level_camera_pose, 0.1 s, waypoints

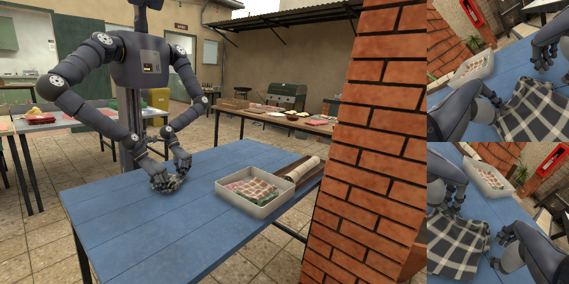R -211 482 815, 6 100 4, 94 -4 -34, 33, tips 15 23 124, 21 71 126, 4 71 126, -13 72 121, -28 74 109. L -135 489 941, 3 98 -20, -84 13 52, 0, tips 16 -36 125, 21 -50 126, 9 -51 127, -13 -47 121, -27 -49 109. Base. Camera 529, 1 32 95, 100 -4 0
R447621454506600504594496466033t500500500i500500500m500500500r500500500l500500500 L466622485503598480416513552000t500500500i500500500m500500500r500500500l500500500 B500500500

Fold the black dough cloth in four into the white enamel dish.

R448623454504600502598496482034t500499500 Lt504458476i497523488m496514492r500499500
